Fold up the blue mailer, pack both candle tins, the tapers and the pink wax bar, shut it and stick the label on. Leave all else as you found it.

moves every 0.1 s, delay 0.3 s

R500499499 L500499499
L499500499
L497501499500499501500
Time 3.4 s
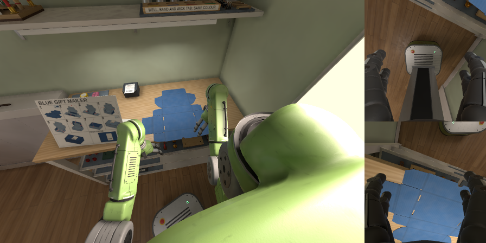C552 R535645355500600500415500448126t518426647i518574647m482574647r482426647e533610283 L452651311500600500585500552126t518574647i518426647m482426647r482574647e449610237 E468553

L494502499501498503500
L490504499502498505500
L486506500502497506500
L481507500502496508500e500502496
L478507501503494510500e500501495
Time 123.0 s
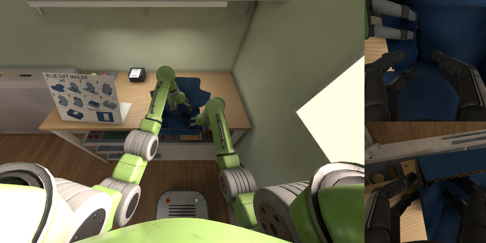C555 R523659354481596518403479508046t519480647i518541646m482539646r482483647e543614268 L500638370532595500405532503042t518517647i518460646m482481646r482539646e461599298 E500555

Rt500514493i500477493r500523487 L529499501500501481500t500495500m500505500
Ri500482494m500477492 L528499501501501483500t500495500m500505500
Ri500485495m500480493 L518500500501500489500t500495500m500505500
Rt500510495i500489496m500484494r500519489 L507499499501500495500t500496500m500505500
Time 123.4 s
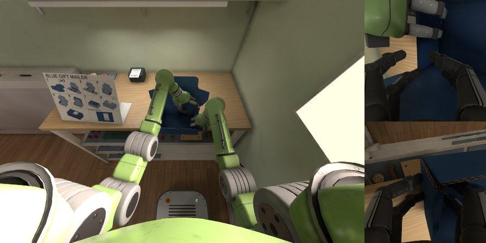C555 R522660354481596518403479508016t519491642i518523643m482524644r482494642e543614267 L513636370555584499417555506035t518511647i518460646m482486647r482539646e460603298 E500555

Rt500508496m500484494r500517490 Lm500505500
Lt500495498i500509500m500507497r500491500
Lt500486492i500524495m500520489r500476495
Lt500501500i500504500m500501500r500496500
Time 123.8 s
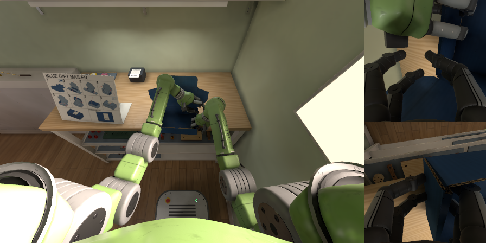C555 R522660354481596518403479508005t519496641i518516642m482518642r482498641e543614267 L521636371568573499427568506030t518505647i518460646m482492647r482539646e460606298 E500555

R500500498t500507496i500489496m500483493 L499500499t500504502i500502501m500496503r500497501
L499501499i500501503r500499503
Li500503501r500497501
Li500505500r500495500
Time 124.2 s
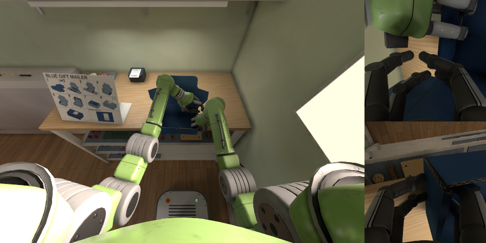C555 R522660354481596518403479508005t519496641i518516642m482518642r482498641e543614268 L521636371568573500427568506005t518496642i518475644m482505641r482524644e460606298 E500555

Li500506500r500494500
hold
Rr500516491 Li500505500r500495500
L501502500i500506500r500494500
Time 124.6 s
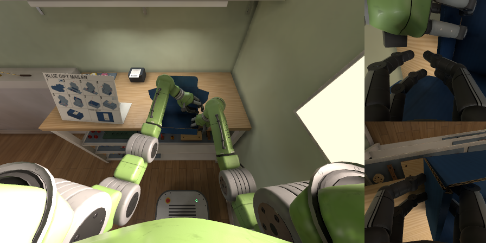C555 R522660354481596518403479508005t519496641i518516642m482518642r482498641e543614267 L521636371568573500427568506014t518504646i518474647m482496646r482525647e460606298 E500555

L505508501500499500500i500506500r500494500
Rt500507497 L506513502i500506500r500494500
R500500499 L505515501i500506499r500494499
Ri500488495 L502515500500499500500i500506500r500494500
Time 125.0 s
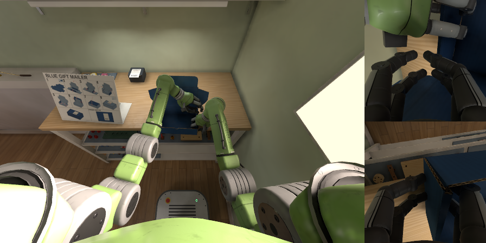C555 R522660354481596518403479508005t519496641i518516642m482518642r482498641e543614267 L521636371568573500427568506008t518504646i518480647m482496646r482519647e460606298 E500555

R500501499 L498514500i500505500r500495500
L496514499i500505500r500496500
R500500499 L495516499i500505500r500498501
Rt500506496 L494518499499500500500i500506500r500499502
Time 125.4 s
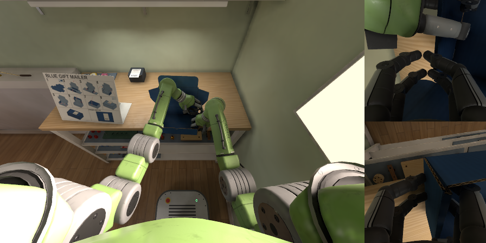C555 R522660354481596518403479508005t519496641i518516642m482518642r482497641e543614267 L523642372568573500427568505001t518504646i518487646m482496646r482511646e461608298 E500555

Rm500483492 L494521499i500508499
L495520499t500502501i500512495m500513494r500500501
L497518498t500496498i500526487m500528486r500491495
Rt500506497i500487494m500482492 L498517497t500490494i500537477m500540476r500483488
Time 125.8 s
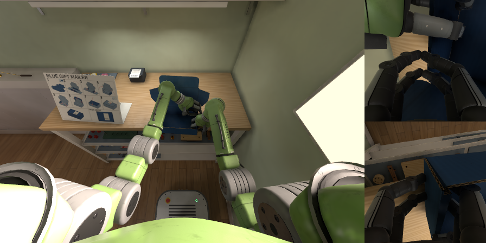C555 R523661355481597518403479509005t519496641i518517642m482518643r482497641e544615268 L522645373569573501428569506000t519498643i518487649m482490649r482500643e460609298 E500555

Lt500488492i500542472m500545470r500479484
Rr500515491 Li500542473
Lr500480486
hold
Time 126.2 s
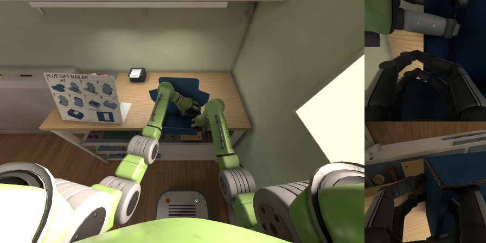C555 R523661355481597518402480509005t519495641i518516642m482518643r482497641e544615268 L521647374569572501428569506000t519492640i518486649m482486650r482494640e460610298 E500555

Rt500503498i500492496m500487494r500511494 L496504497t499494496i500537477m500540475r500486490
Rt500501500i500495498m500490496r500508497 L493486497t500516505i500513492m500515491r500509503
Rt500499501i500497499m500492497r500505498 L488470497500501502500t500535507i500483498m500483497r500532507
Rt500498501i500499499m500494497r500503499 L485459497501502502500t500545506i500470499m500471498r500544506e496486504
R499498500t500498501i500501500m500495498r500503499 L477466491502505506500m500468501e495489503
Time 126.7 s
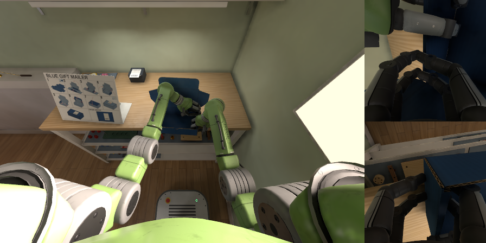C555 R523661354481597518402480509005t519495641i518516642m482518643r482497641e543615268 L521647373569572501428569505000t519492640i518486649m482487650r482494640e460610298 E500555

R499499502i500501500m500496498r500502499e500500504 L466479485504508511500t500520500e494490497
R498499510t500507499i500494498m500489496r500510498 L458491482505510515500
R497499520500499500500t500510498i500493499m500490498r500514495 L455496480505511516500
R495500531 L455498480505511516500
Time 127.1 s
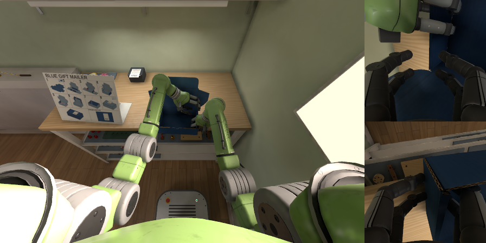C555 R523660354481596518403479508009t519493642i518517642m482518643r482496642e543614267 L514634371566575500425566508053t519535647i518466647m482467647r482533647e458606298 E500555

R494499539501498500500t500507497m500488496 L454498480505511516500
R493498544i500491497m500486495r500510495 L455499481505511517500
R493498546501498500500t500505497e497494526 L457499480505511516500e494490483
R493498548e494485548 L458499480505511516500
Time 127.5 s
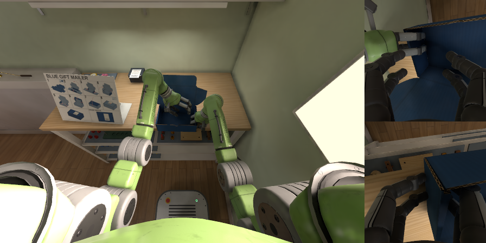C555 R522661362481597518402479508006t519496644i518518643m482520644r482499643e542614276 L496633364549587498415548524068t519542647i518458647m482459647r482541647e455604293 E500555

R493498549500498500500i500492497 L459499480504511516500
R494497545 L461500482504510515500
R495499537501499500500 L464501484504509513500
R496499528 L468503484504508512500
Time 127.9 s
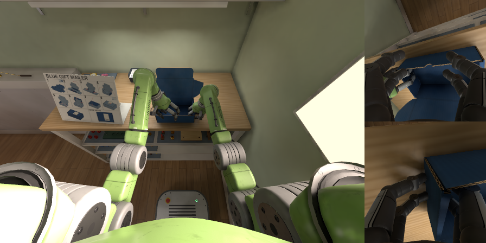C555 R519661381480596518402479505006t519496644i518518643m482520644r482499643e540609293 L478633356529596500412526539068t519542647i518458647m482459647r482541647e452601285 E500555

R497498520501499500500 L472503485503507511500
R498498512 L479503489502505508500
L489501494
R500500501 L497500498500501502500
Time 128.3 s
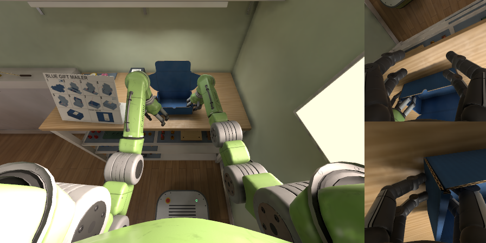C555 R517661397480597516402479503006t519496644i518518643m482520644r482499643e539599309 L463633350511599504415507552068t519542647i518458647m482459647r482541647e450603277 E500555

hold
L501500499
hold
Rt500503499i500496499m500493498r500505498
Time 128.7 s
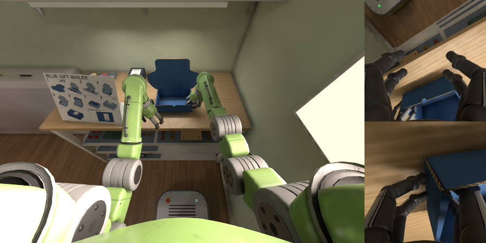C555 R517660401480597517402479502006t519496644i518518643m482520644r482499643e538597313 L457634348504600506417500555068t519542647i518458647m482459647r482541647e450604274 E500555

Rt500501500i500499500m500499500r500501500
Rt500499500i500501500m500501500r500499500
Rt500498500i500502500m500502500r500498500
Rt500498500i500502500m500502500r500498500
Rt500497500i500503500m500502500r500497500
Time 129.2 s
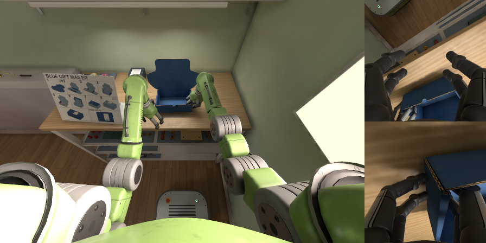C555 R517660401480597517402479502007t519495644i518518644m482520645r482499644e538597313 L457634348504600506417500556068t519542647i518458647m482459647r482541647e450604274 E500555

Rt500487501i500509501m500508501r500486501
Rt500485502i500509502m500508501r500482502
Rt500487502r500484502
Ri500503502m500502501r500490502
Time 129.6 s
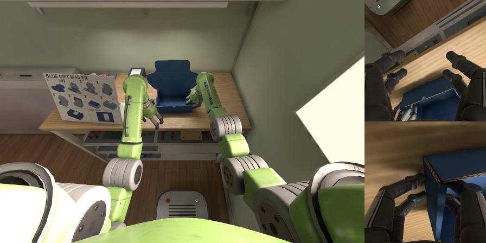C555 R517660401480596517402479502013t519492644i518521644m482523645r482496644e538597313 L457634348504600506417500556068t519542647i518458647m482459647r482541647e450604274 E500555

Rt500497501i500499501m500499501r500495501
Ri500497501m500497501
Rt500499500i500496500m500496500
Ri500496500m500495500r500499500
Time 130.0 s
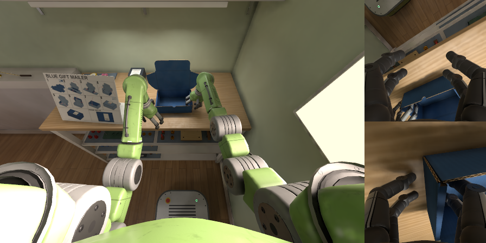C555 R517660401480596517402479502036t519477646i518529646m482530646r482478646e538597313 L457634348504600506417500556068t519542647i518458647m482459647r482541647e450604274 E500555

hold
hold
R500497498 L500497499
R500492498e500493501 L500492499e500491501
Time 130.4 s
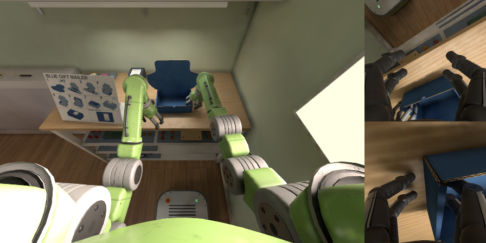C555 R517660401480596517402479502033t519476647i518525647m482526647r482477646e538597313 L457634348504600506417500556068t519542647i518458647m482459647r482541647e450604274 E500555

R500485499e500485501 L500485498e500484501
R500477499e500477501 L500478498e500478502
R500472498e500474501 L500473498e500474502
R500468498e500472501 L500468499e500470503
